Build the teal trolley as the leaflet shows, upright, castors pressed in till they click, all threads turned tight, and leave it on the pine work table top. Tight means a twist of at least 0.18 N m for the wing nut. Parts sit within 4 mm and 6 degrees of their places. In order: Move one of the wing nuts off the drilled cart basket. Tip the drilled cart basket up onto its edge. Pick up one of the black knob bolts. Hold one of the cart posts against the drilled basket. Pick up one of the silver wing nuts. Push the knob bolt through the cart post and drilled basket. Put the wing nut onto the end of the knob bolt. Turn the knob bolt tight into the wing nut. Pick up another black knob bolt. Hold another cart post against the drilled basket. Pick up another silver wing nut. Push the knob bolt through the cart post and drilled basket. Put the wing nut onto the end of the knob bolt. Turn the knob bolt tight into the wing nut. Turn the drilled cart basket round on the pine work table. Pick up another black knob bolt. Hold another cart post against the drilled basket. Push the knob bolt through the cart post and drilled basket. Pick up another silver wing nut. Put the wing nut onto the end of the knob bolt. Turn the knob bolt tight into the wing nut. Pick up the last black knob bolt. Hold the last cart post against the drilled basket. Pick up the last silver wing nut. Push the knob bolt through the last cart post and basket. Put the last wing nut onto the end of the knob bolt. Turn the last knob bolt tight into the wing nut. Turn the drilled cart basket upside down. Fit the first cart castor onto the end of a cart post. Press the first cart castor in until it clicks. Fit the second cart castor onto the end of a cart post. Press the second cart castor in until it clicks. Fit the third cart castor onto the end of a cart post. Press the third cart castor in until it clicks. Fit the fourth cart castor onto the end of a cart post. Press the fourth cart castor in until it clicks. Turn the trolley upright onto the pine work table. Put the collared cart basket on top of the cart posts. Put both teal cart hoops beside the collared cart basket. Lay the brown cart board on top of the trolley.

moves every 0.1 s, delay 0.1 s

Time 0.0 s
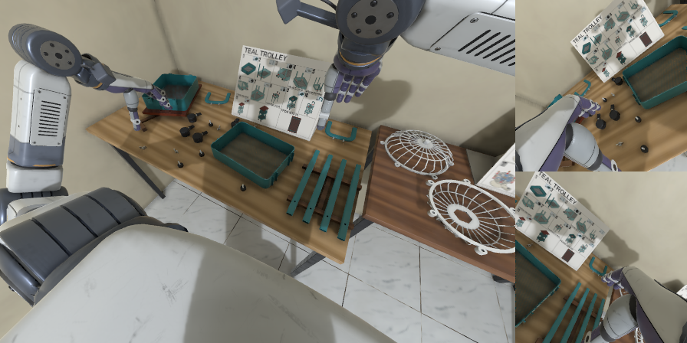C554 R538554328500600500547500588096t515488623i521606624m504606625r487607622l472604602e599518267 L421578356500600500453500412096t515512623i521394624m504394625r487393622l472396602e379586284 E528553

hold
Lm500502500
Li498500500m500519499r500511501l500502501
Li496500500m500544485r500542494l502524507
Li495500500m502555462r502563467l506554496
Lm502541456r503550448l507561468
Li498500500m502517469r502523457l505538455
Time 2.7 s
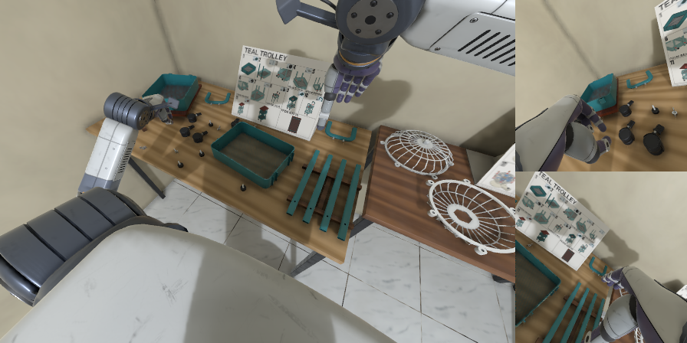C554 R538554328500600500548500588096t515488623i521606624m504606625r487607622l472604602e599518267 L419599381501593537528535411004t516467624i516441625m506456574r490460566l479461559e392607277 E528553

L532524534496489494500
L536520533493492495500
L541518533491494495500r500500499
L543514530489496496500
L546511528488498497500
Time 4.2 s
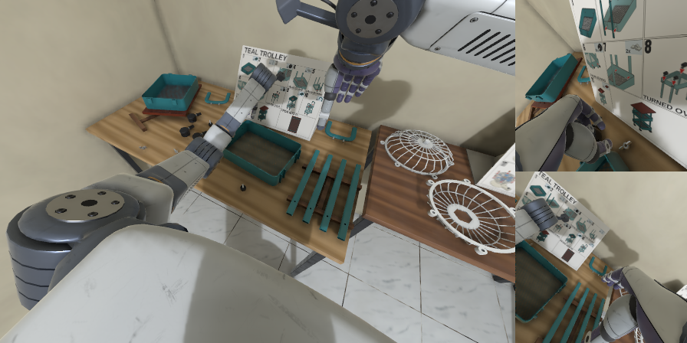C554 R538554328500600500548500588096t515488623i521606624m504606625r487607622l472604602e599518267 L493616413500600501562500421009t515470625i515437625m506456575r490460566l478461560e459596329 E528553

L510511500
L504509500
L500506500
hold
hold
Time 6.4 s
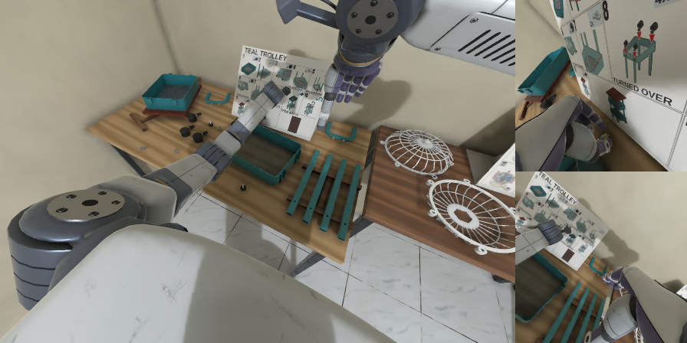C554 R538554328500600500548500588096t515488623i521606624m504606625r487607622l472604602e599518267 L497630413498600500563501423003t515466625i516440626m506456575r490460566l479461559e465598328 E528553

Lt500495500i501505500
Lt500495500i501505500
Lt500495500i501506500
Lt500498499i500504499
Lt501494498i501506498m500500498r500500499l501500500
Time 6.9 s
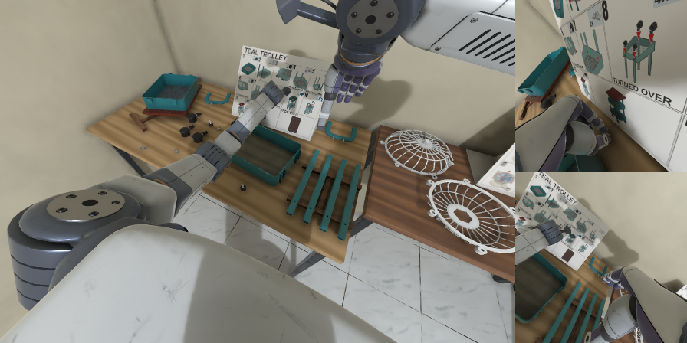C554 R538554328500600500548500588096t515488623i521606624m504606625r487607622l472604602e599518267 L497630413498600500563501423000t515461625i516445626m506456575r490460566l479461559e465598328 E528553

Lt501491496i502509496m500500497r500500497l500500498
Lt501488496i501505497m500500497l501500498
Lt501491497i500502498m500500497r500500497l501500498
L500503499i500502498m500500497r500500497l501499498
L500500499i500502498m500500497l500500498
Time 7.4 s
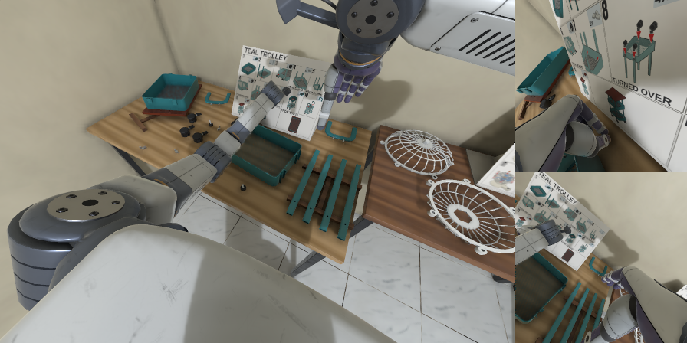C554 R538554328500600500548500588096t515488623i521606624m504606625r487607622l472604602e599518267 L497630413499600501563501423000t515462625i517450625m506456571r490460562l479461556e465598327 E528553

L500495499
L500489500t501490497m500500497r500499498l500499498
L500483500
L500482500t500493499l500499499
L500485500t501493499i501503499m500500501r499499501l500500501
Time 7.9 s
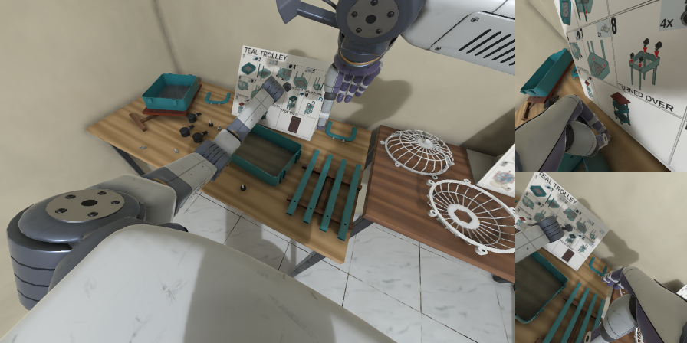C554 R538554328500600500548500588096t515488623i521606624m504606625r487607622l472604602e599518267 L497625413499600501563501423000t515460624i517451625m506456566r490459559l479459553e465598328 E528553

L500490500t501494499i500501500m500500503r500500502l500501502
L500495500t501496499i500499500m500500505r500500504l500501504
L500498500m500500505r500501504l500501504
Lt502491497i501506498m500500502r500500502l500500502
Lt501496499i499500500m500500501r500500501
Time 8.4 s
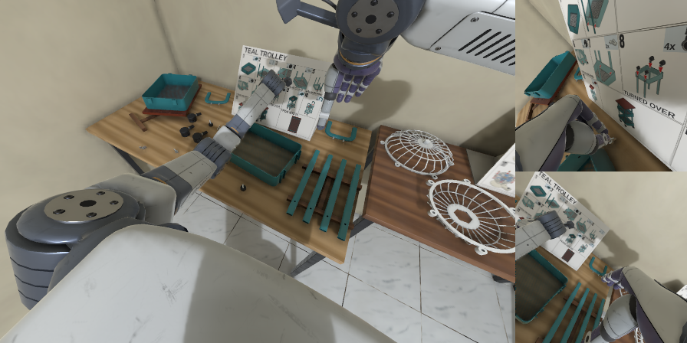C554 R538554328500600500548500588096t515488623i521606624m504606625r487607622l472604602e599518267 L497621412499600501563501423000t514461625i517450625m506456572r490460564l478460558e465596329 E528553

Li500499500m500500501r500500501l501500501
Lt501496499i500501500m500500502r500500502
Lt501494498i501503499m500500501r500500501
Lm500500499r500500499l500500499
Lt501493498i501505498m500500498r500500498
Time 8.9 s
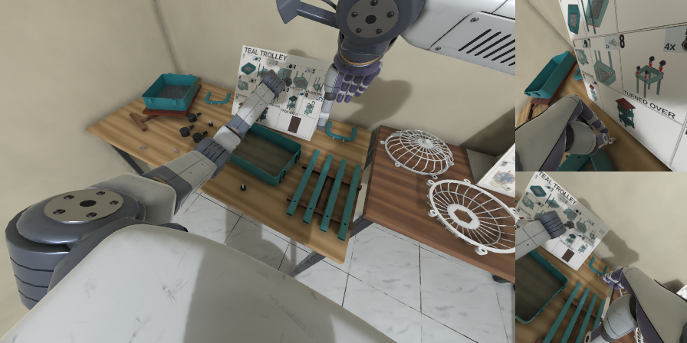C554 R538554328500600500548500588096t515488623i521606624m504606625r487607622l472604602e599518267 L497621413499600501564501423000t514459625i517448626m506456573r490459565l479460558e465596329 E528553

L500500500500501501500t501496499i500504499
L500501500498503503500t501503500i499497500m500500501r500500501l500500501
L500503501496505505500t501510500i499490500m500500502r500500502
L501504501494508508500t501511500i499486501m500500503l500500502
L502505500493511510500i499488500r500500501
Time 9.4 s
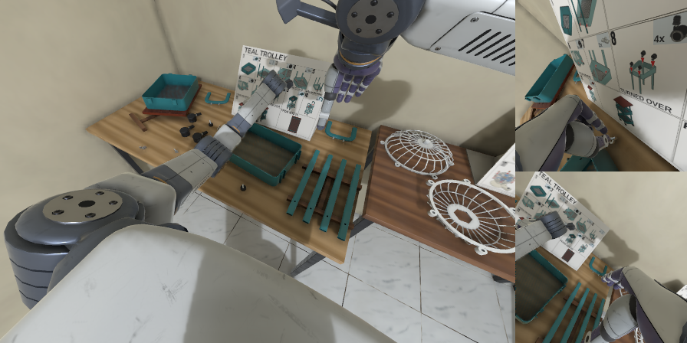C554 R538554328500600500548500588096t515488623i521606624m504606625r487607622l472604602e599518267 L497622413491599495557501418003t515466625i516440626m506456574r490459565l479461559e466594330 E528553

L501505500492511510500i499496499
L501504500493509509500
L501503500495507507500
L500502500497504503500
L499501500499502501500
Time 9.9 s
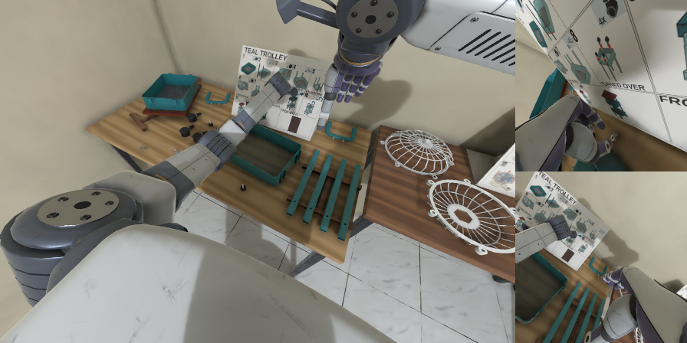C554 R538554328500600500548500588096t515488623i521606624m504606625r487607622l472604602e599518267 L497624412476596487545499410009t515470625i515437625m506456575r490459566l479461560e469591331 E528553

hold
L500500500
hold
L500501500
L500502500
L500504500
L500507500
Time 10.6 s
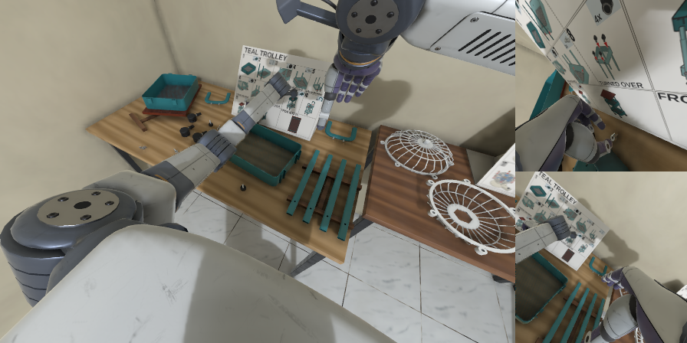C554 R538554328500600500547500588096t515488623i521606624m504606625r487607622l472604602e599518267 L497624412476596487544499410009t515470625i515437625m506456575r490459566l479461560e469591331 E528553

L500509500
L501509500
L501508500
L500509500500499500500
L500508500
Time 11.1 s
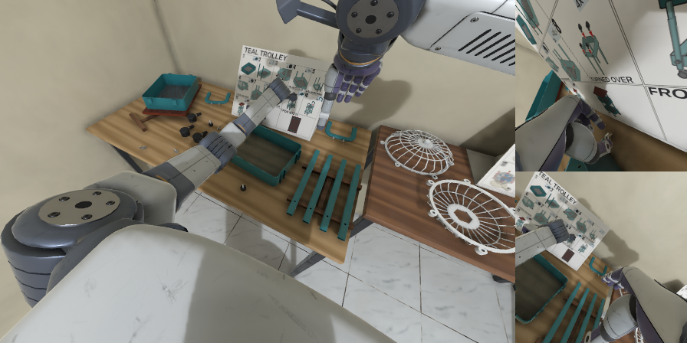C554 R538554328500600500548500588096t515488623i521606624m504606625r487607622l472604602e599518267 L497629412476596487544499410009t515470625i515437625m506456575r490459566l479461560e469592330 E528553

L500505500
L500502500
L500501500
hold
hold
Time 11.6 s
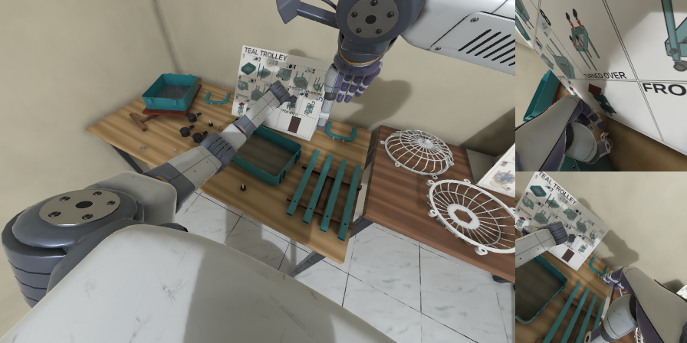C554 R538554328500600500548500588096t515488623i521606624m504606625r487607622l472604602e599518267 L497631412476596487544499410009t515470625i515437625m506456575r490459566l479461560e469593330 E528553

Lt500494500i500504500
hold
Lt500494500i501504500
Lt500495500i501504500
Lt500495500i501504500
Lt500495500i500504500
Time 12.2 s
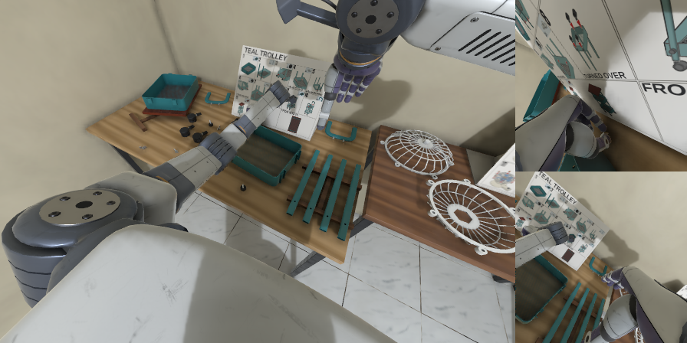C554 R538554328500600500548500588096t515488623i521606624m504606625r487607622l472604602e599518267 L497631412476596487544499410000t515462625i516443626m506456575r490459566l479461560e469593330 E528553

Lt500495500i500504500
Lt500497500i500504500
Lt501495498i501505498m500500499
Lt501491496i502509496m500500497r500500497l500500497
Lt501490496l501500497
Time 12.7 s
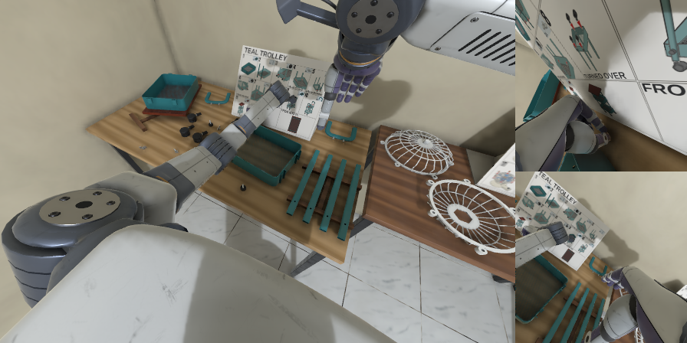C554 R538554328500600500548500588096t515488623i521606624m504606625r487607622l472604602e599518267 L497631412476596487544499410000t515460625i516445626m506456574r490459566l479461560e469593330 E528553

Lm500500497r500500497
Lm500500497r500500497l501499498
Lm500500497l500500498
Lm500500497r500500497l500500498
Lm500500497r500500497l500500498
L500498500
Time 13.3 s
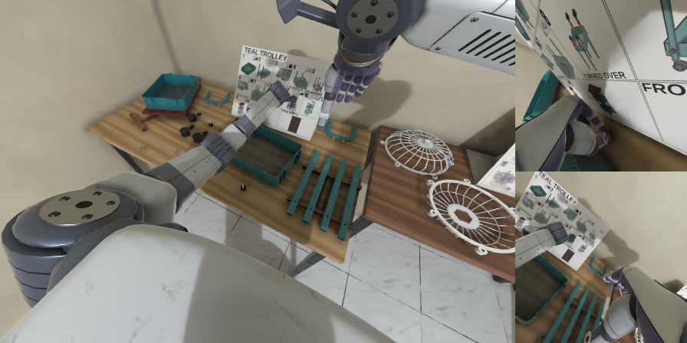C554 R538554328500600500548500588096t515488623i521606624m504606625r487607622l472604602e599518267 L497631412476596487544499410000t515459624i517445625m506456569r490460560l479460555e469593330 E528553

L500495500m500500497r500499497l500499498
L500489500
L500484500m500500497r499499498l500499498
L500478500
L500474500e497489506
